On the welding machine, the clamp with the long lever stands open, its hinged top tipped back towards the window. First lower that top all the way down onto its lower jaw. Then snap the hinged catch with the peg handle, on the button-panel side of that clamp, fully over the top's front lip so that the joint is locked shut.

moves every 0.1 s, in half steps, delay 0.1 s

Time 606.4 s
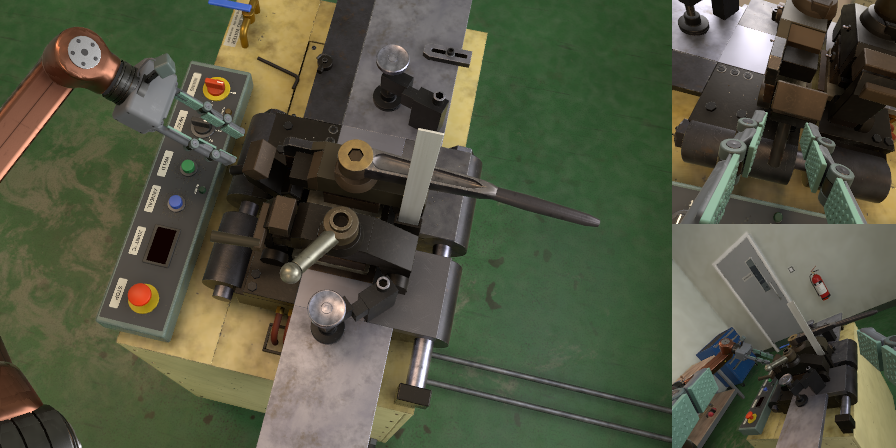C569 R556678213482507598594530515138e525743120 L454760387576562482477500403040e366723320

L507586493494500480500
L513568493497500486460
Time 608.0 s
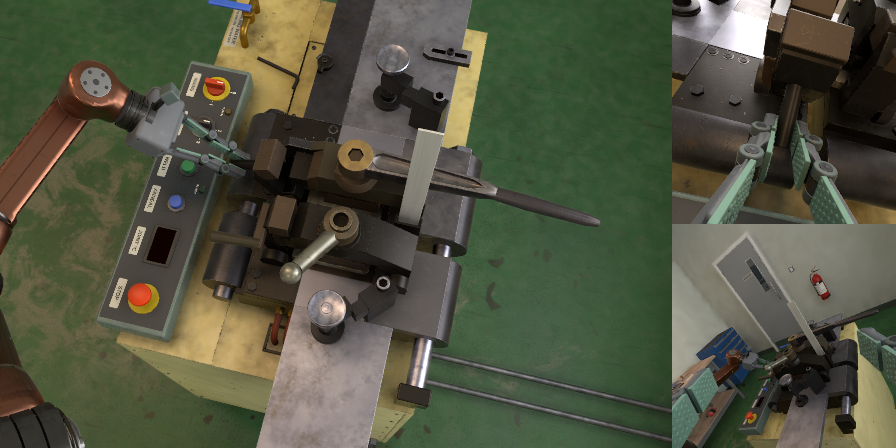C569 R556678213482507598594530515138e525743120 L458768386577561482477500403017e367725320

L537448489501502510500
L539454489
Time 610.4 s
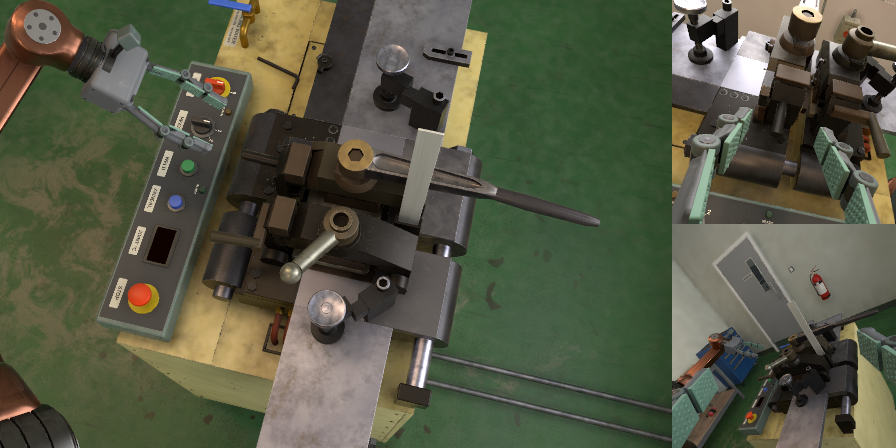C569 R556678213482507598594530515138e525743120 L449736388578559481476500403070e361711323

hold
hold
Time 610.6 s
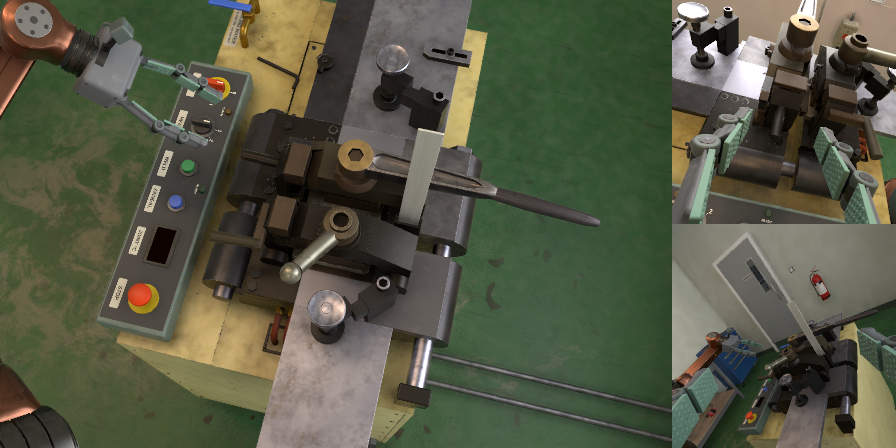C569 R557678213482507598594530515138e525743120 L449733388579559481477500403070e361711323

hold
hold
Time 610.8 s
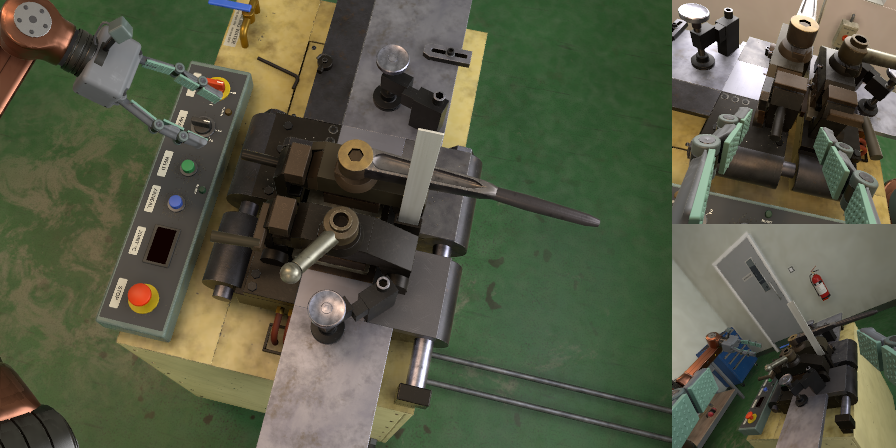C569 R557678213482507598594530515138e525743120 L449733388579559481477500403070e361711323

hold
hold
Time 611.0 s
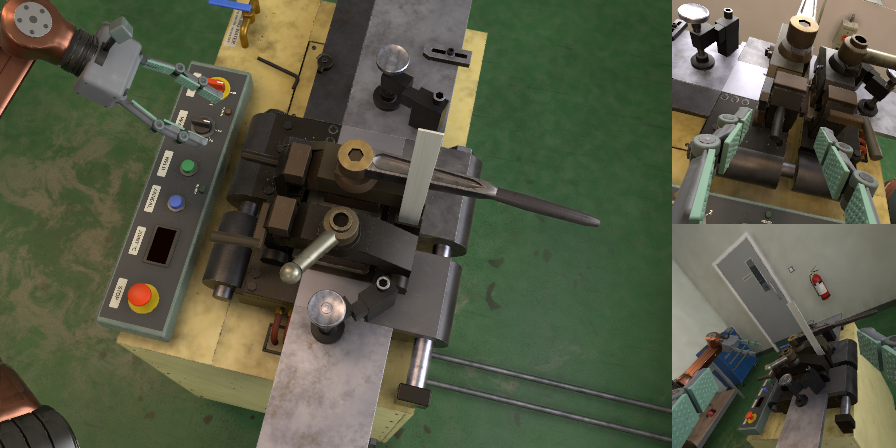C569 R557678213482507598594530515138e525743120 L449733388579559481477500403070e361711323

hold
hold
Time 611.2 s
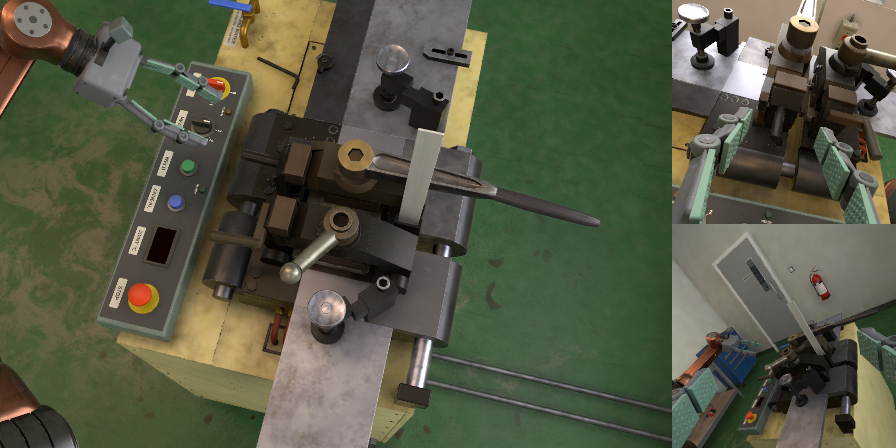C569 R557678213482507598594530515138e525743120 L449733388579559481477500403070e361711323

hold
hold
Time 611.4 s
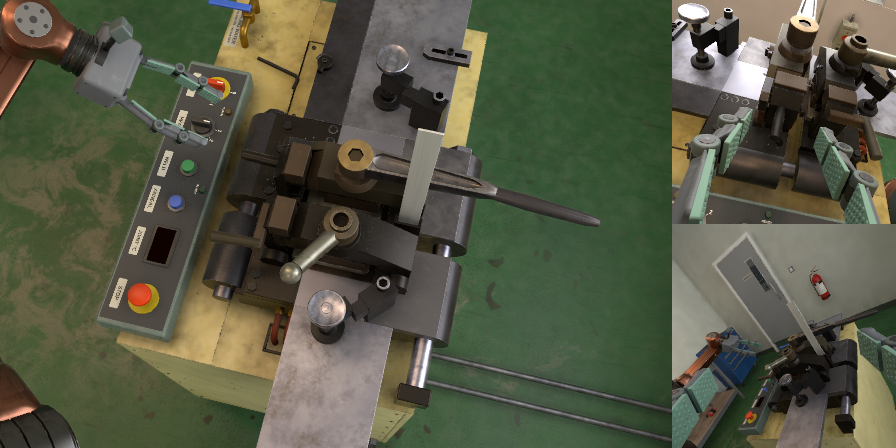C569 R557678213482507598594530515138e525743120 L449733388579559481477500403070e361711323

hold
hold
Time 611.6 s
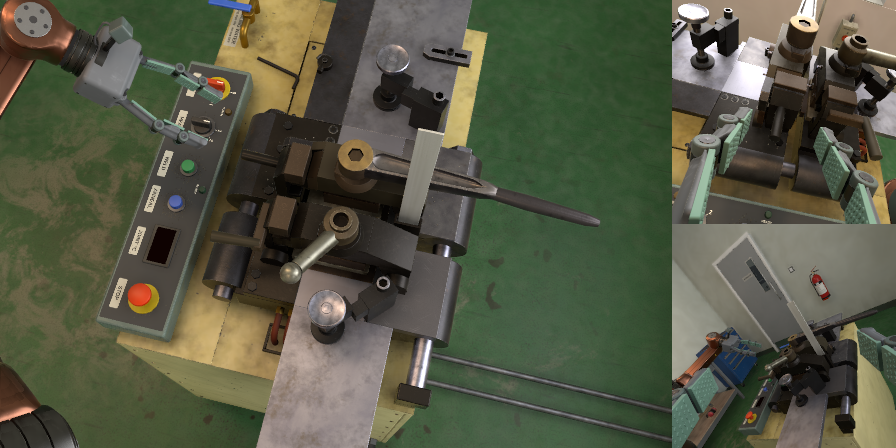C569 R557678213482507598594530515138e525743120 L449733388579559481477500403070e361711323

hold
hold
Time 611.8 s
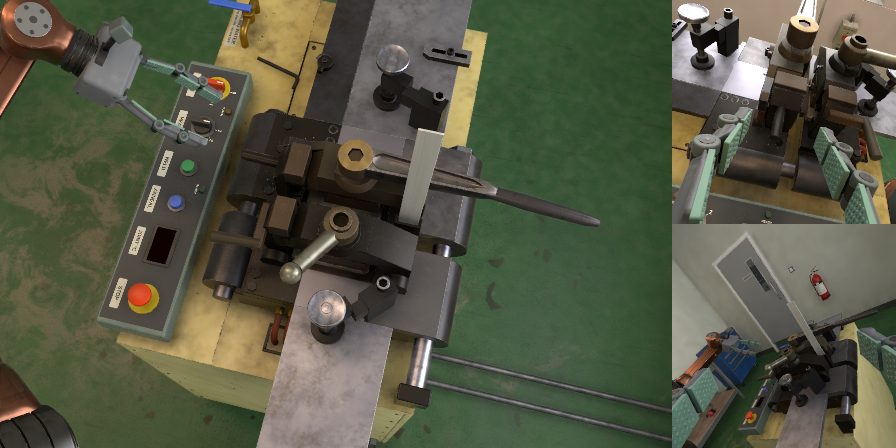C569 R557678213482507598594530515138e525743120 L449733388579559481477500403070e361711323

done
